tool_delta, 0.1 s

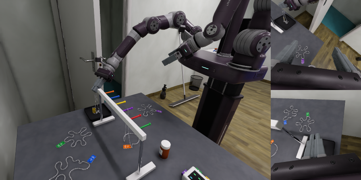R -196 336 659, -43 63 -65, -83 0 56, 2. L 179 158 701, -62 63 46, 46 -18 87, 94. Base. Camera 1292, 3 44 90, 100 -6 0

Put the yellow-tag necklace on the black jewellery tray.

R465500527500500500503 L500500500500500500500 B500500500
